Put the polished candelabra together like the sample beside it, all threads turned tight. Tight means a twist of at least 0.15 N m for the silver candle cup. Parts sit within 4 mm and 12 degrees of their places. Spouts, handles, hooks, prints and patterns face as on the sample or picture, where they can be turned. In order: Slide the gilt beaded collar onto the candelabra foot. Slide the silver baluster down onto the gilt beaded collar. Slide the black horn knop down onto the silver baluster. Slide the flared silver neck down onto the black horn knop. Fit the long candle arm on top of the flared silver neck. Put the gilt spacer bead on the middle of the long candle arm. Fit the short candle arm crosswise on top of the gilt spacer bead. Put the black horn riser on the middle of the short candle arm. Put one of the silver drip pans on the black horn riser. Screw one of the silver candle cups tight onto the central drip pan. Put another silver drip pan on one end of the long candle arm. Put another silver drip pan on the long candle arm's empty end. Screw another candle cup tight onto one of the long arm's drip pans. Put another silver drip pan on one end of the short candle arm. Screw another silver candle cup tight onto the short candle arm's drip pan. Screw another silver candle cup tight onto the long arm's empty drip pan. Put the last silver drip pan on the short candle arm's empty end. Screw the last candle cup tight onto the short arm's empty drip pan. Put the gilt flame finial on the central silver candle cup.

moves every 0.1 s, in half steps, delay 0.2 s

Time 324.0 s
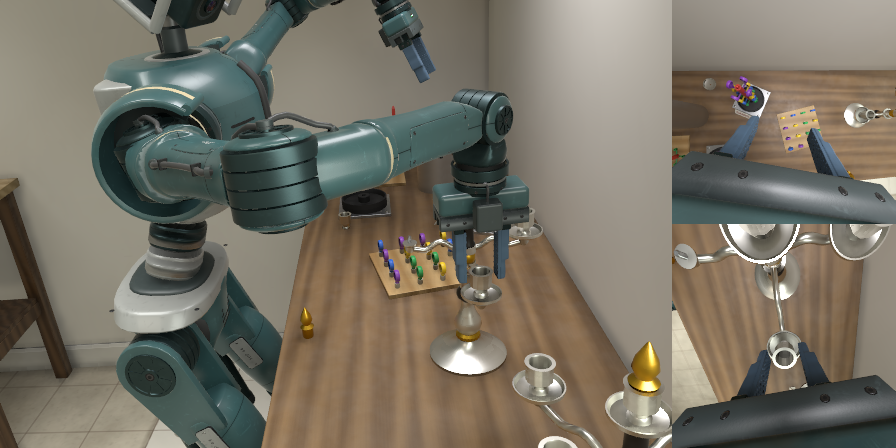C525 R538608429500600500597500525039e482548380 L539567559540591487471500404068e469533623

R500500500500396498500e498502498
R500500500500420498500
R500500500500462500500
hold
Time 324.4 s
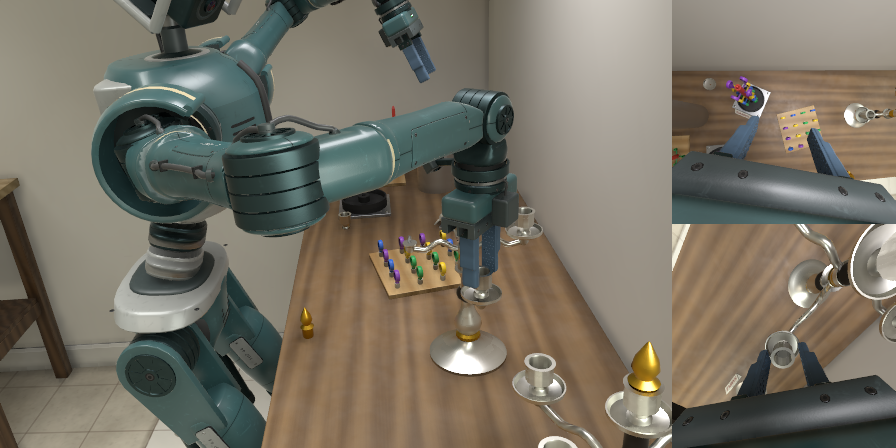C525 R538608430500600500552500585039e482549380 L539567559540591487471500404068e469533623

hold
R500500500500500500460
hold
hold
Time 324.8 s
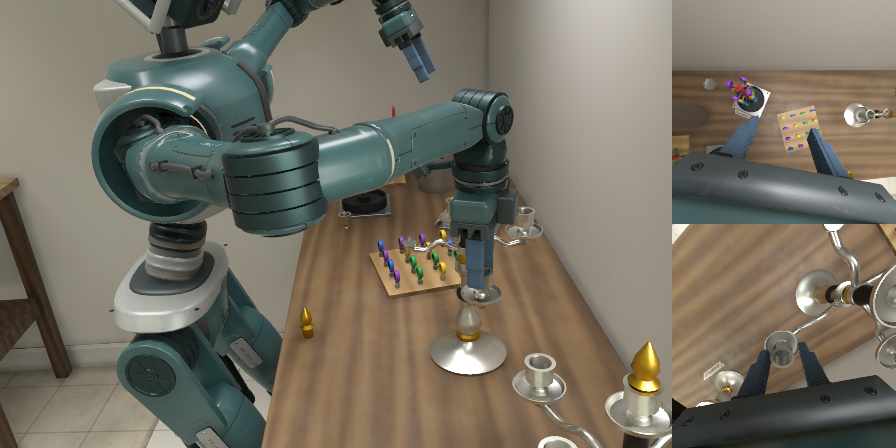C525 R538608430500600500544500590039e482549380 L539567560540591487471500404068e469533623

hold
hold
hold
R502500504500508500500
R502500504500544500500
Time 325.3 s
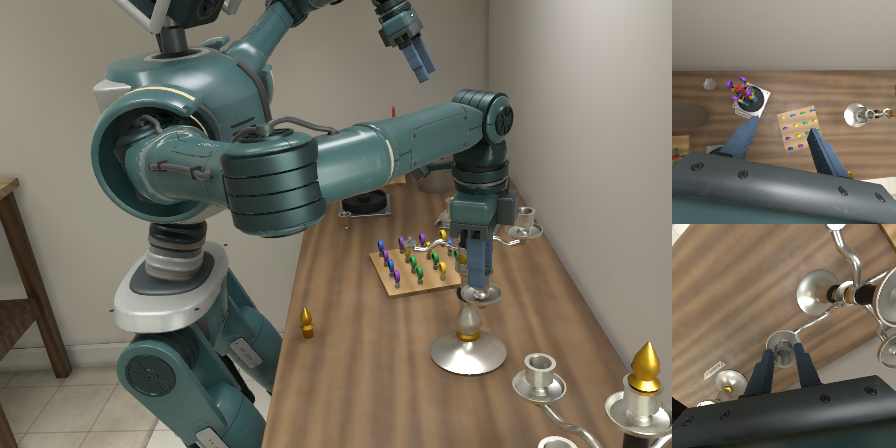C525 R538608429500600500544500590028e482549380 L539567559540591488471500404068e469533623

R502500504500584500500
R502500504500602500500e500490502
R500500504502604500500
R500500504502604502500
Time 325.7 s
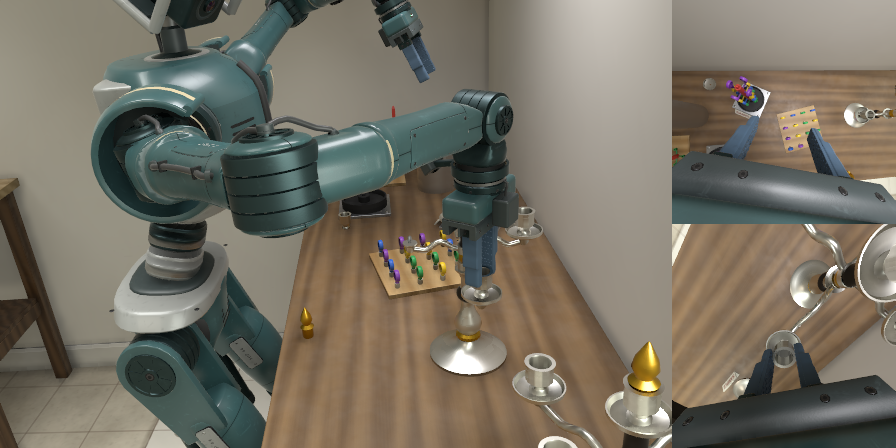C525 R538608429500600500577500564028e482548380 L539567559540591488471500404068e469533623

R500500502502606502500
R500500502502606502500
R500500502500604502500e500490502
R498500502500604502500
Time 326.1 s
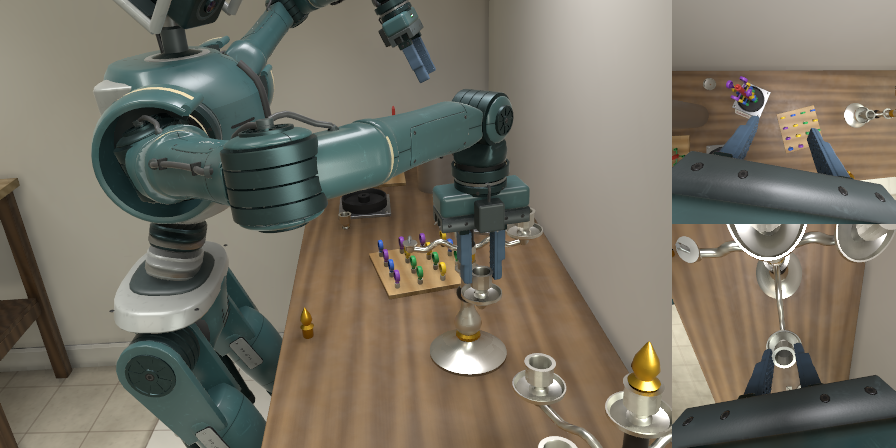C525 R538608429500600500599500489028e482548380 L539567559540591488471500404068e469533623

R498500502502604502500
R498498502502604502500
R498498504502604502500e500490502
R496498504502604502500
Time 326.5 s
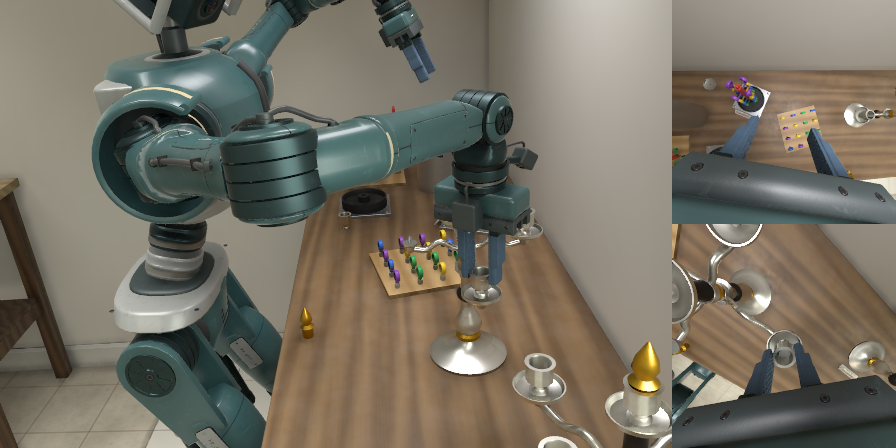C525 R539608429501600499562499421028e482547380 L539567559540591488471500404068e469533623

R496498504504604502500
R498498504504604502500
R498498504504604502500e500492502
R498498506504604500500
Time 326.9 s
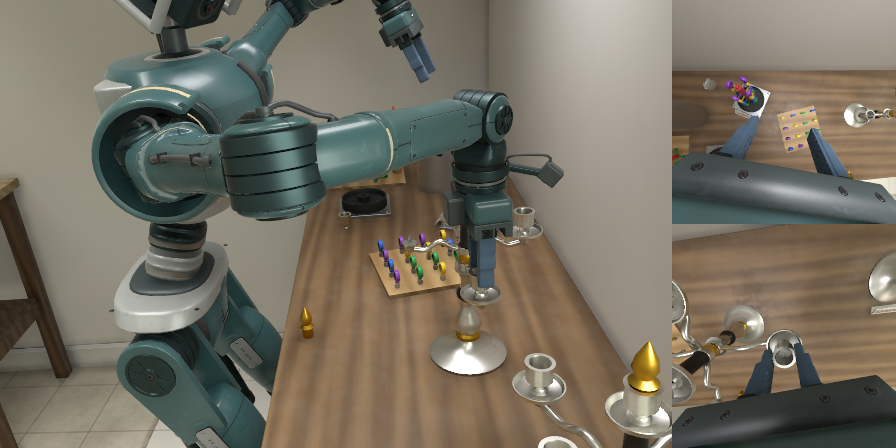C525 R538608429500600499487499401028e482546380 L539567559540591488471500404068e469533623

R498498506502604500500
R498498506504602500500
R498500506504604500500e496490500
R500500506502604500500
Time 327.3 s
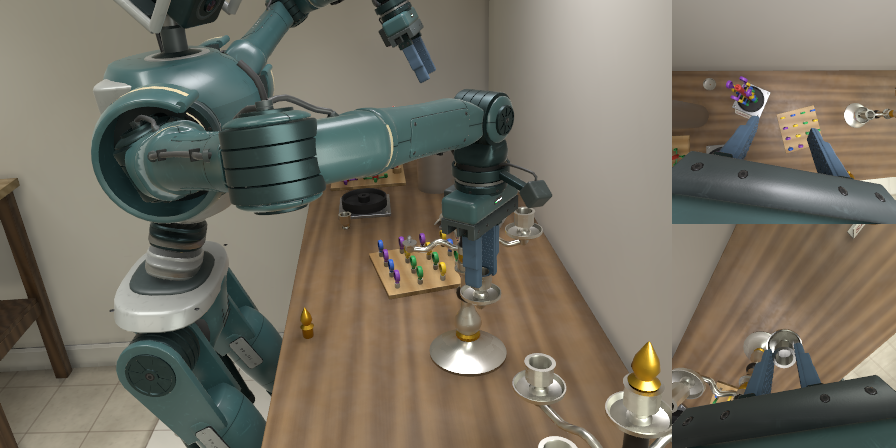C525 R538608429500600499420499440028e482544381 L539567559540591488471500404068e469533623

R500498506502602500500
R500500506502604500500
R500500506502598500500
R500498506502560500500
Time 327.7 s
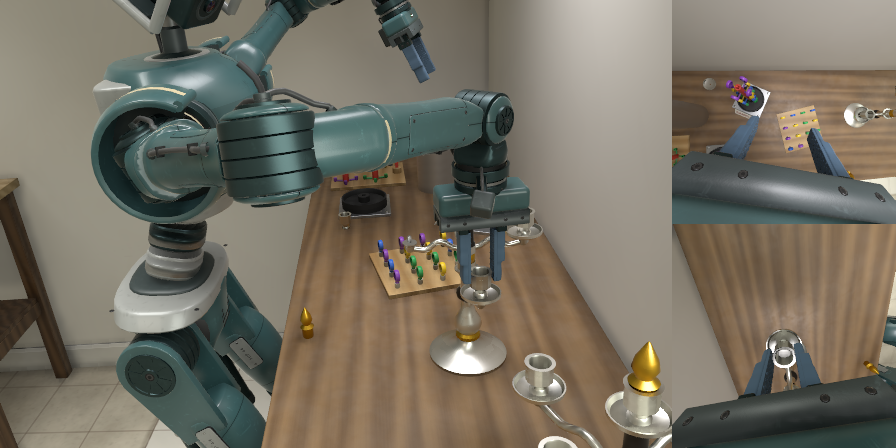C525 R538608429500600499401500515028e481543381 L539567559540591488471500404068e469533623

hold
R502498506502502500500
hold
R500500506502500500511
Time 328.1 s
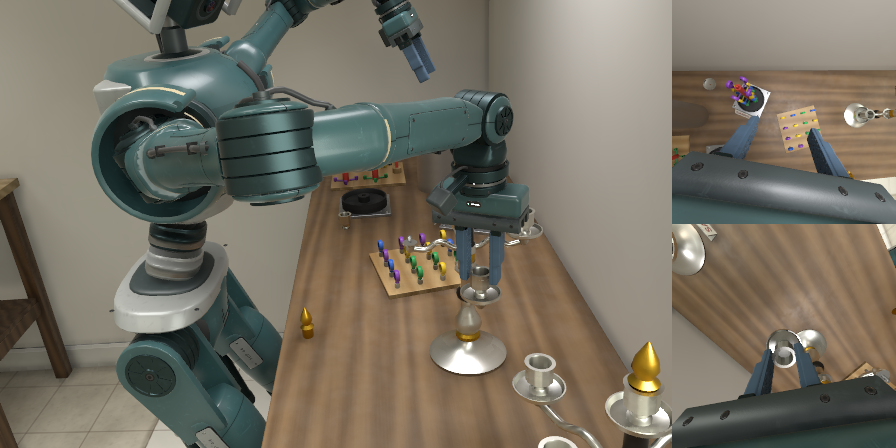C525 R538608429500600499413500550028e481542381 L539567559540591488471500404068e469533623

hold
hold
hold
R500500498500492500500
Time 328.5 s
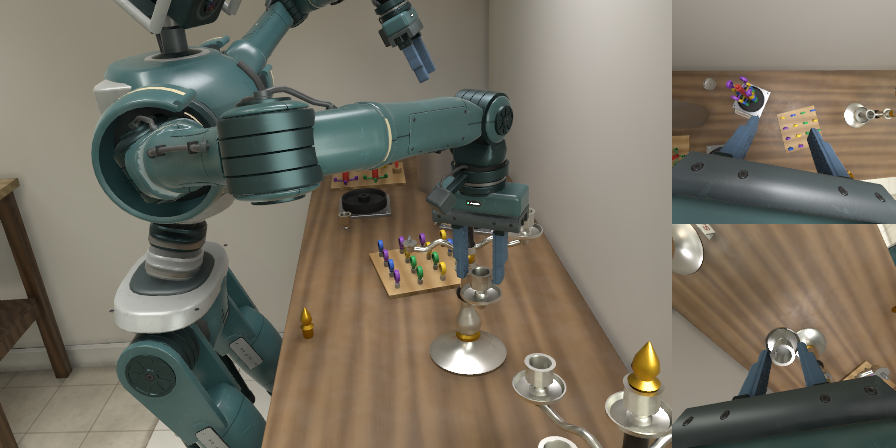C525 R538608430500600500414500550039e482542381 L539567560540591487471500404068e469533623

R500500498500454500500
R500500500500416500500e500500500
R502500500500400498500
R502498500500396498500
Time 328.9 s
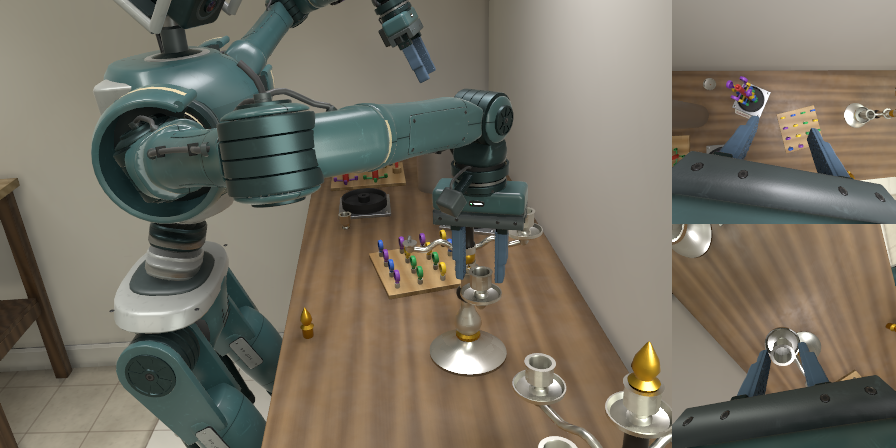C525 R538608429499600500402499519039e482543381 L539567560540591487471500404068e469533623

R500500500500396500500
R500500500500396498500e500500500
R500500500500396498500
R500500500500396498500
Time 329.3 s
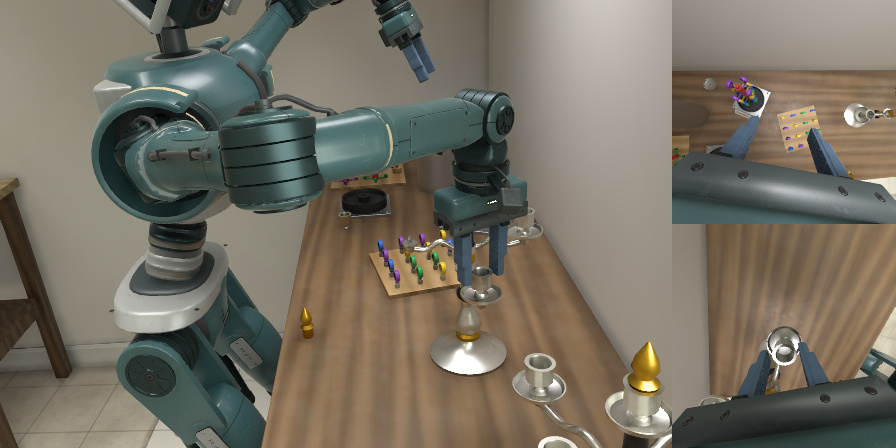C525 R538608429500600500418500443039e481544381 L539567559540591487471500404068e469533623

R500500500500396498500
R500500500498396500500
R500500500498396500500
R500500500500396498500e500500500
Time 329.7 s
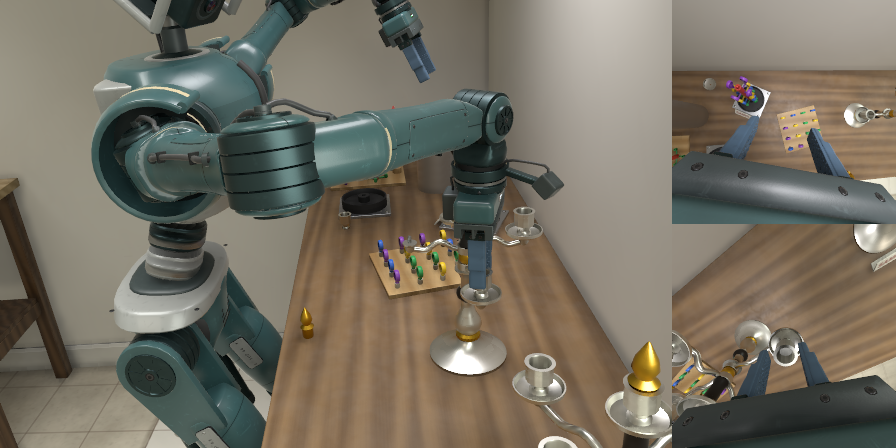C525 R538608429500600500483500401039e482546380 L539567559540591487471500404068e469533623

R500500500500396498500
R500500500500396500500
R500500500500398500500
R500500500500396498500
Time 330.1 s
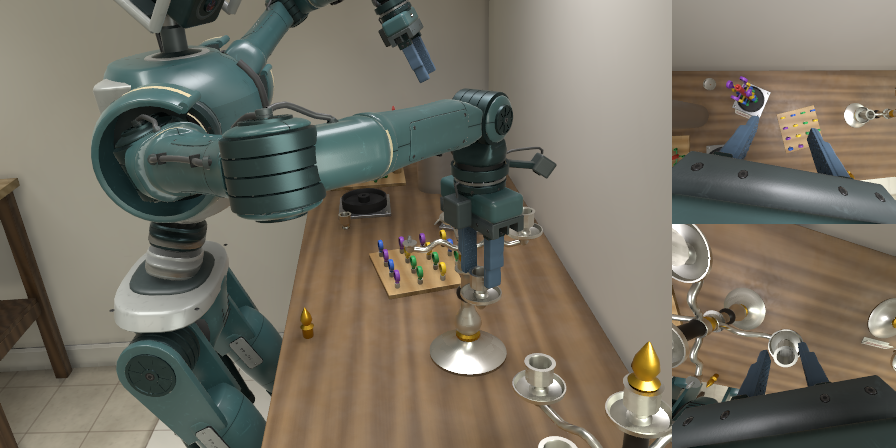C525 R538608430500600500559500419039e482547380 L539567559540591487471500404068e469533623

R500500500500396498500e500500500
R500500500500396500500
R500500500500396500500
R500500500500396498500
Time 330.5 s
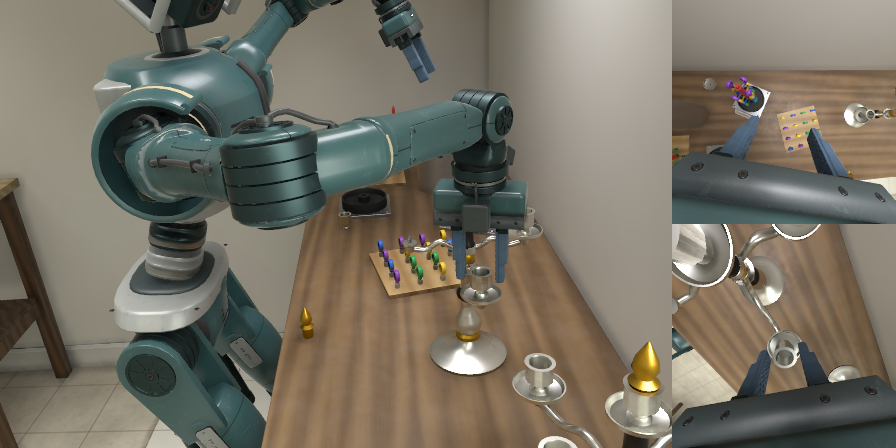C525 R538608429500600500599500485039e482548380 L539567560540591487471500404068e469533623

R500500500500396498500e500502500
R500500500498396500500
R500500500498396500500
R500500500500404498500
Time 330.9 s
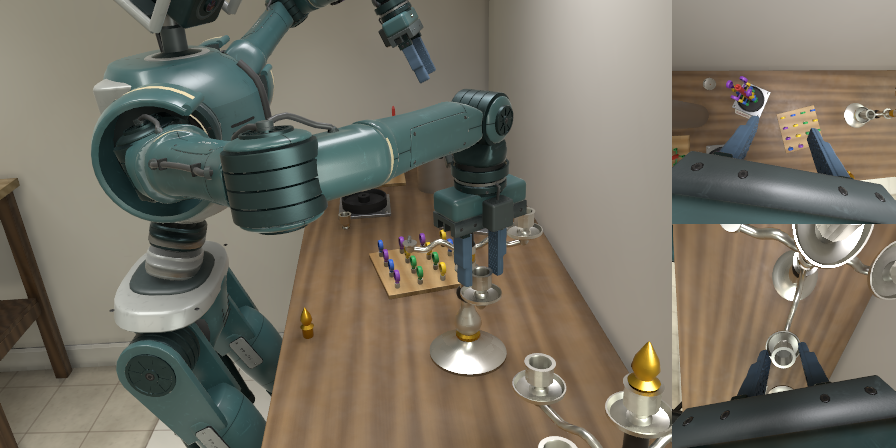C525 R538608430500600500580500561039e482549380 L539567560540591487471500404068e469533623

R500500500500442498500
R500500500500480500500
hold
hold
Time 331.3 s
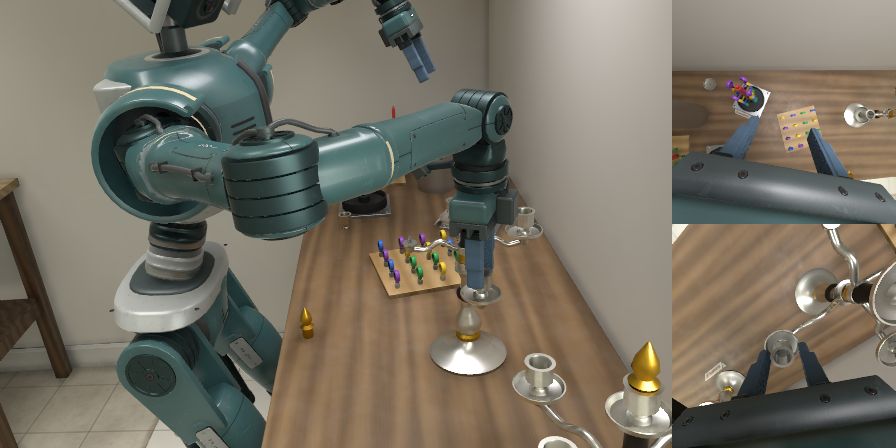C525 R538608429500600500544500590039e482550380 L539567559540591487471500404068e469533623

R500500500500500500460
hold
hold
hold
hold
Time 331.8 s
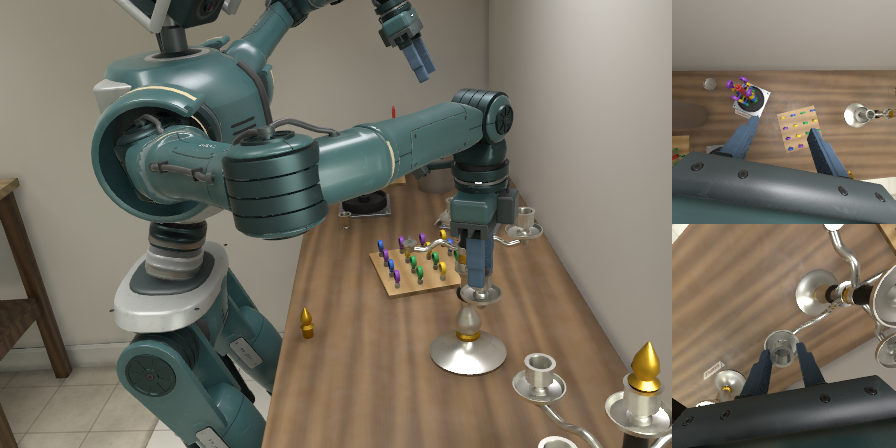C525 R538608429500600500544500590029e482550379 L539567559540591488471500404068e469533623

hold
R502500504500508500500
R502500504500544500500e500490502
R502500504500582500500
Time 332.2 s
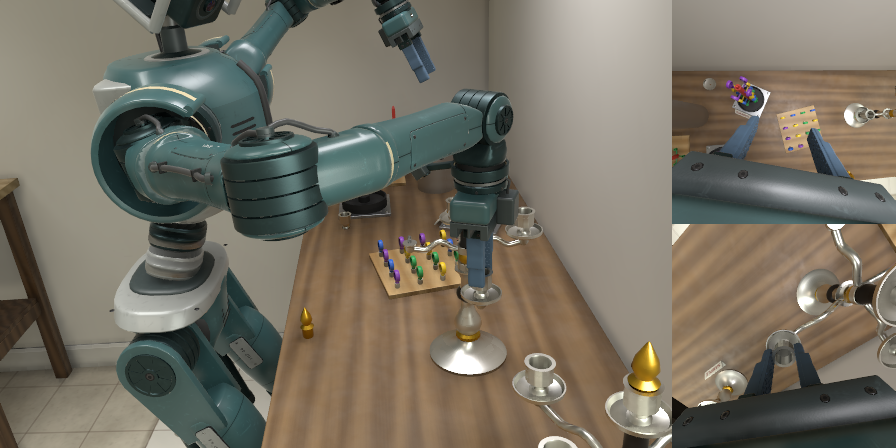C525 R538608429500600500546500589028e482550379 L539567559540591488471500404068e469533623

R500500504502602500500
R500500504502606502500
R500500504502604502500e500490502
R500500504502604502500
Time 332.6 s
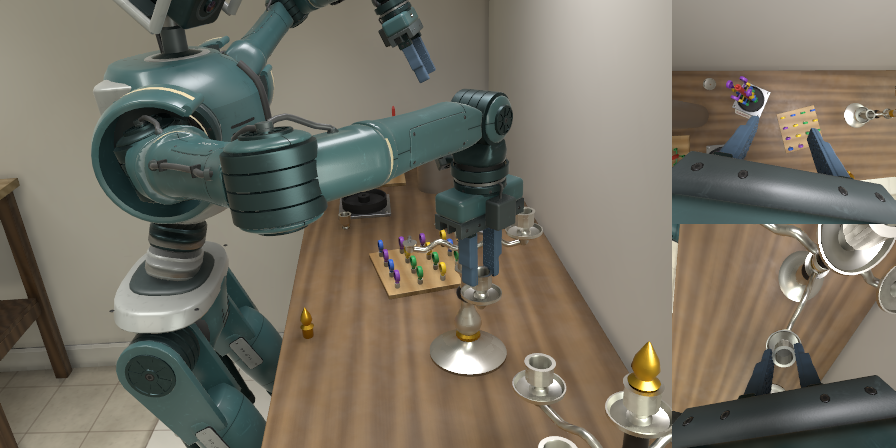C525 R538608429500600500592500538028e482549380 L539567559540591488471500404068e469533623

R500500504500606502500
R500500504500606502500
R500500504502604502500
R498500504502604502500e500492502
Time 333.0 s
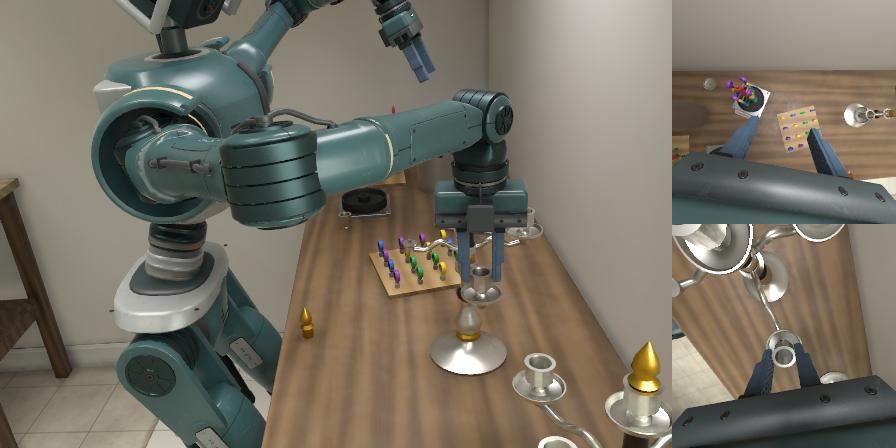C525 R538608429500600499592499460028e482547380 L539567559540591488471500404068e469533623

R498500504502604502500
R498500504502604502500
R498500504502604502500
R498500504504606502500e500492502
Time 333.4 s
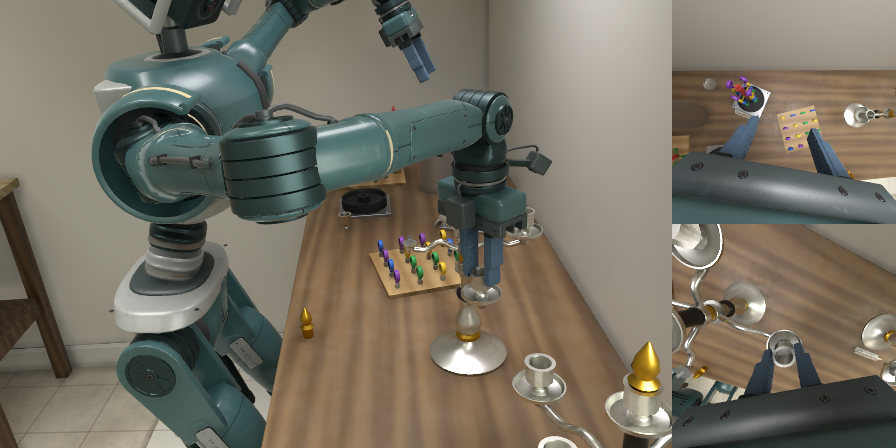C525 R538608429500600499536499407028e482546380 L539567559540591488471500404068e469533623

R498500504504606502500
R498500506504604502500
R498500506504604500500
R498500506502604500500
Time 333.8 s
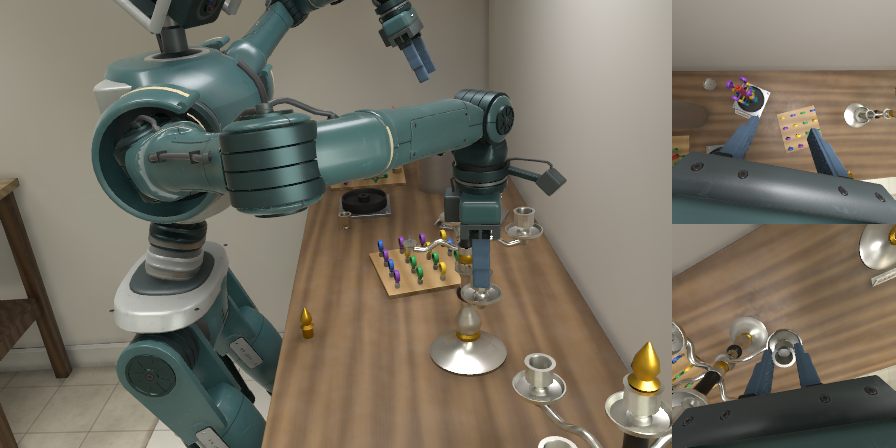C525 R538608429500600499459499409028e482545381 L539567559540591488471500404068e469533623

R498500506502604500500e500492502
R498500506504604500500
R498500506504604500500
R500500506502604500500e498488502
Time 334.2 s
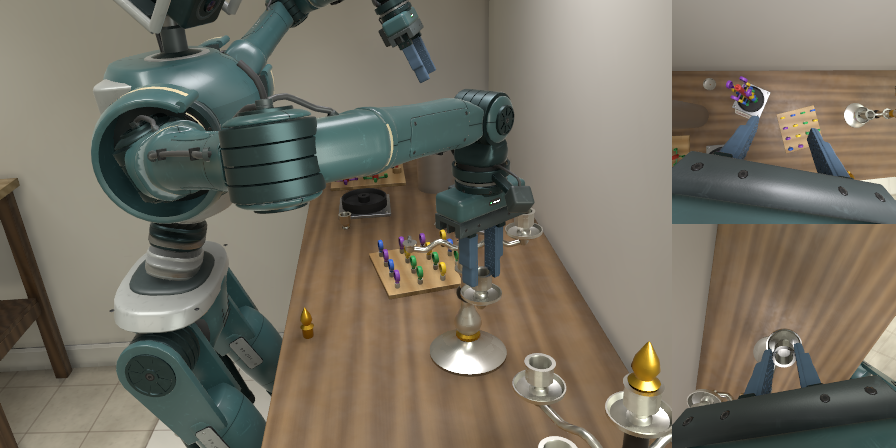C525 R538608429500600499406499466028e482544381 L539567559540591488471500404068e469533623

R500500506502604500500
R500500506502598500500
R500500506502562500500
hold
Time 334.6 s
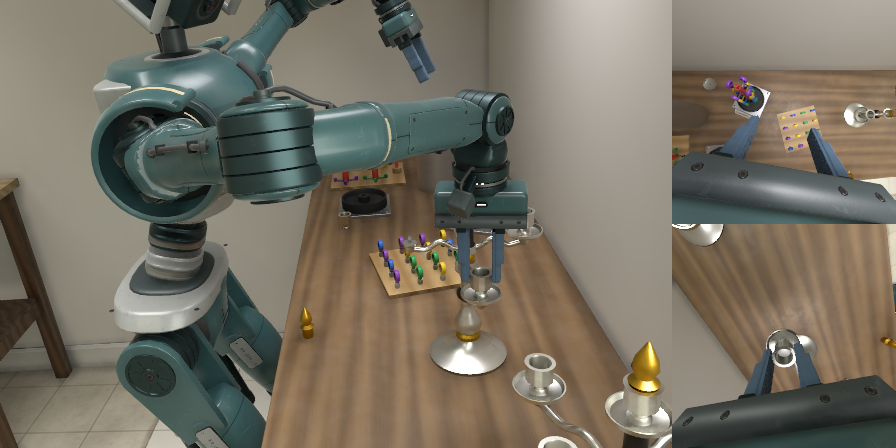C525 R538608429500600499409500541028e481542381 L539567559540591488471500404068e469533623

hold
R500498506502500500500
R500498506502500500511
hold
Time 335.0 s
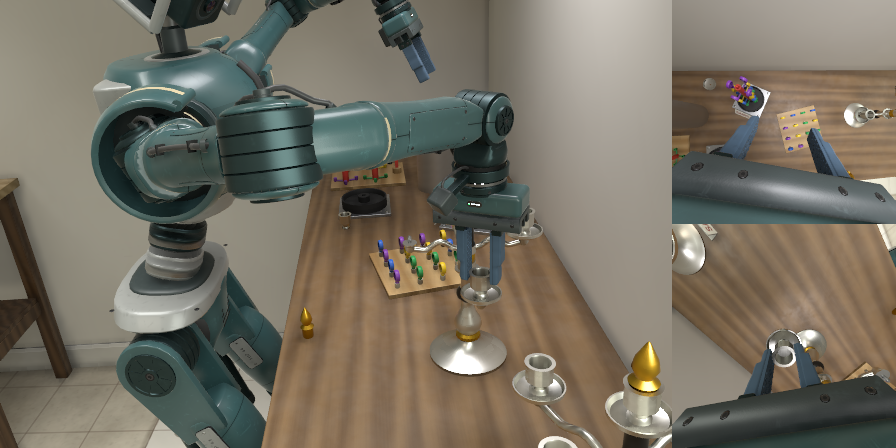C525 R538608429500600499413500550028e481542381 L539567559540591488471500404068e469533623

R500500502
hold
R500500500500492500500
R500500500500456500500
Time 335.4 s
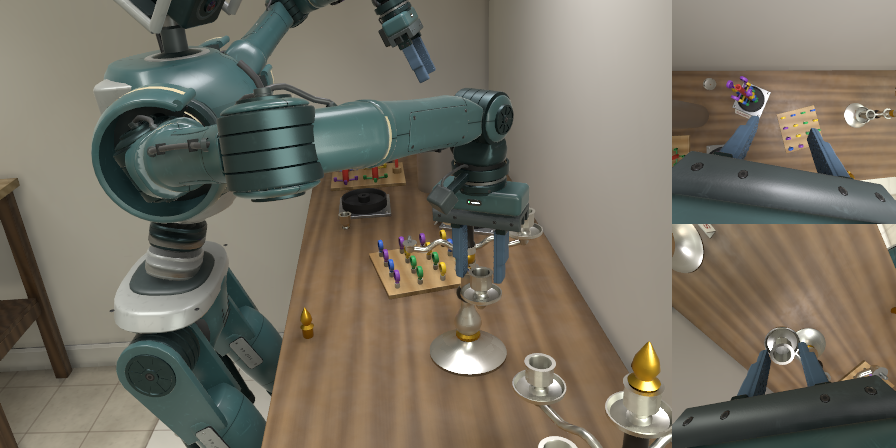C525 R538608430500600500413500549039e482542381 L539567560540591488471500404068e469533623

R500500500500418500500
R500502498500400498500
R500500500500396498500e500500500
R500500500500396498500
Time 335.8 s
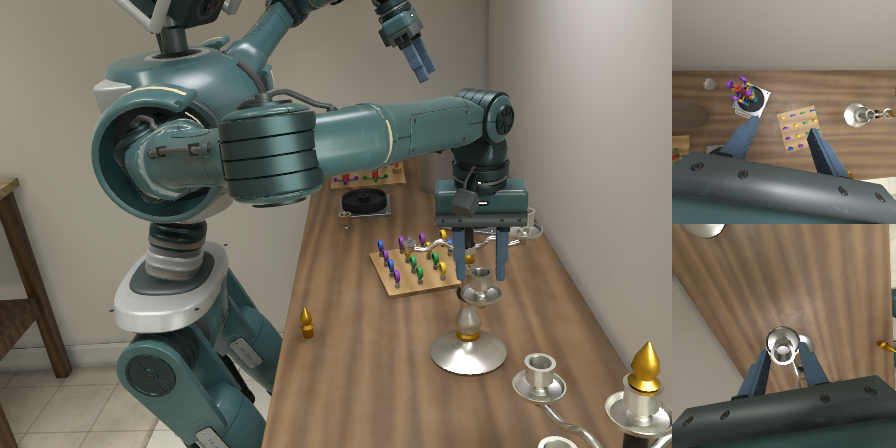C525 R538608429500600500400500499039e481544381 L539567560540591487471500404068e469533623

R500500500500396498500
R500500500498396500500
R500500500498396500500
R500500500500396498500e500502500
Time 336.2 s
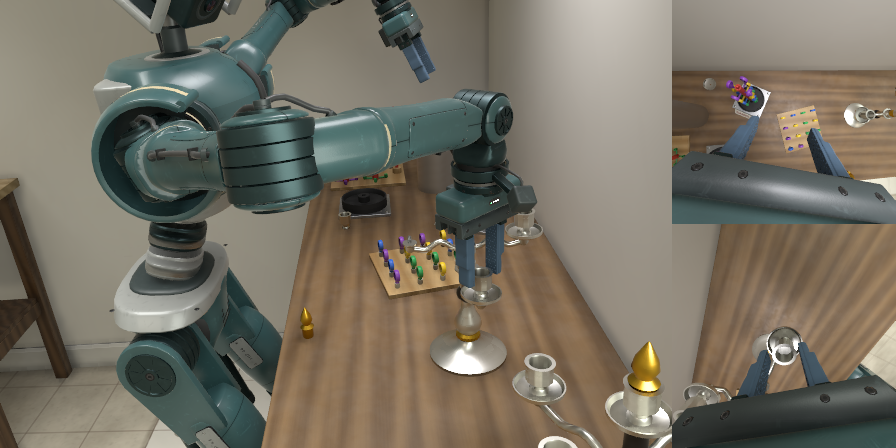C525 R538608429500600500431500428039e482545381 L539567559540591487471500404068e469533623

R500500500500396498500
R500500500500396500500
R500500500500396500500
R500500500500396498500
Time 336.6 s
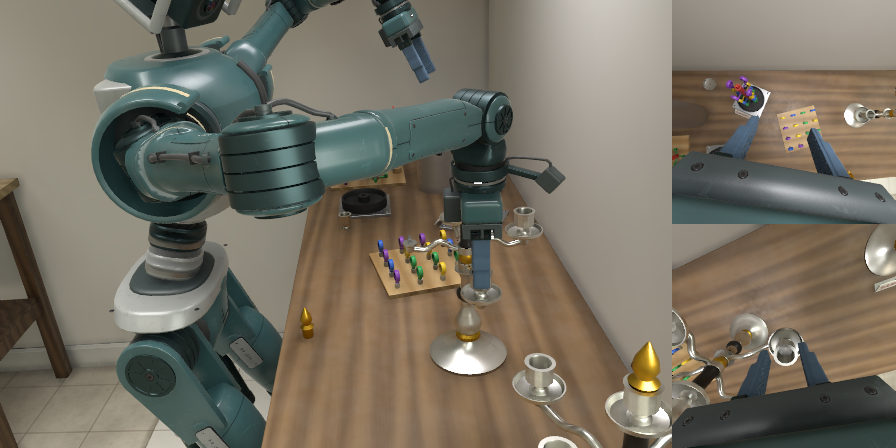C525 R538608430500600500503500400039e482546380 L539567560540591487471500404068e469533623

R500500500500398498500e500500500
R500500500500398500500
R500500500500396500500
R500500500500396498500
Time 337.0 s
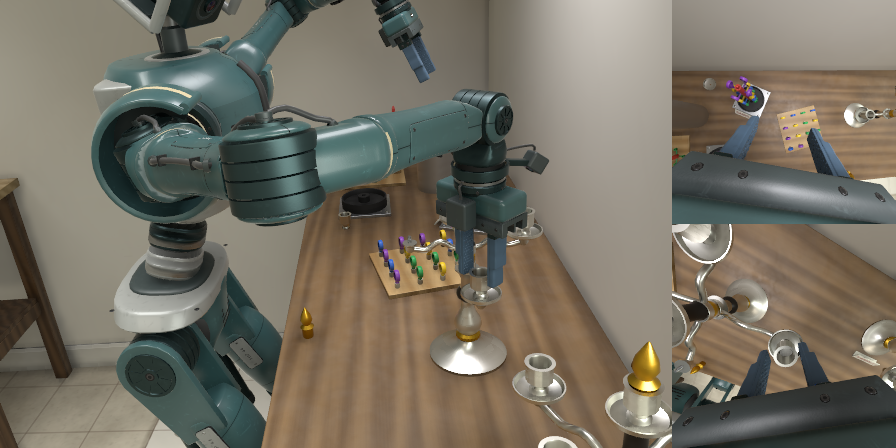C525 R538608430500600500574500432039e482547380 L539567559540591487471500404068e469533623

R500500500500396498500e500500500
R500500500498396498500
R500500500498396498500
R500500500500396500500
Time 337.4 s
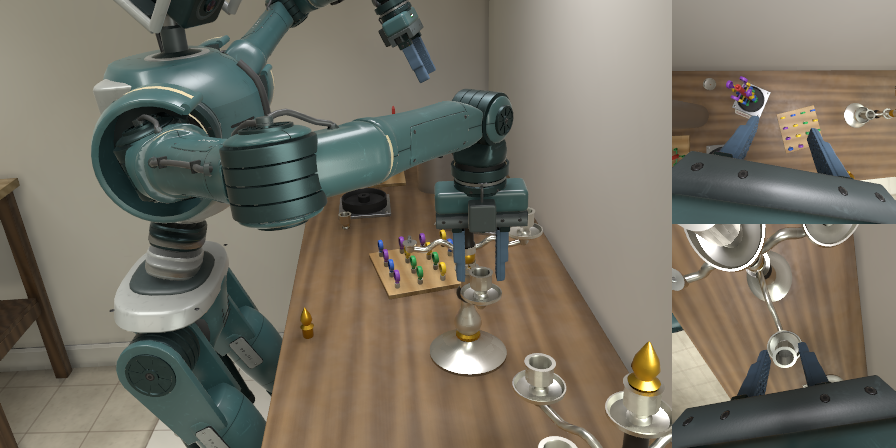C525 R538608430500600500600500506039e482548380 L539567559540591487471500404068e469533623

R500500500500396500500
R500500500500396500500e500500500
R500500500500404500500
R500500500500442500500
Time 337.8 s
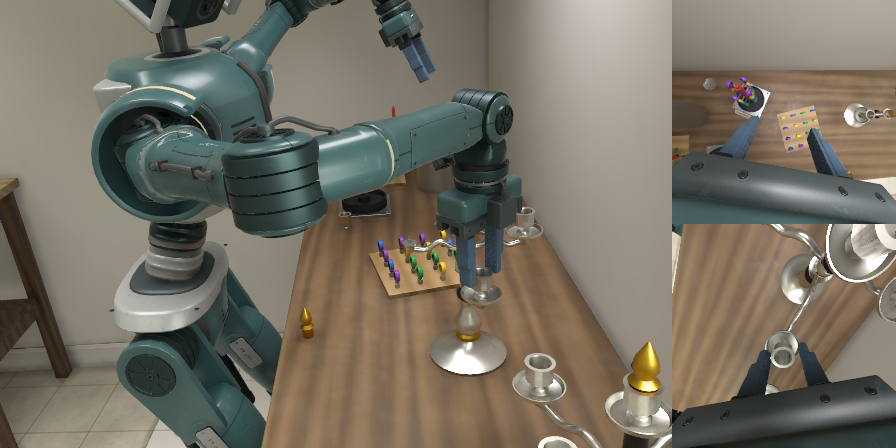C525 R538608430500600500566500576039e482549380 L539567559540591487471500404068e469533623

R500500500500480500500
hold
hold
R500500500500500500461
